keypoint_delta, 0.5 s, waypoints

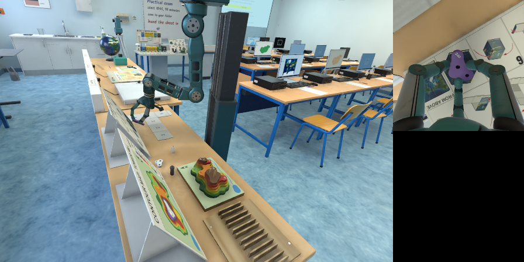R -307 513 1011, -41 83 -39, -33 -53 -78, 37, tips 0 -28 151, 23 13 151, -22 13 151. Base. Camera 1407, 3 49 87, 100 -7 0

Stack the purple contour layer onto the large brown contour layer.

R600507349491486476468495537t500504499i493497498m506498498
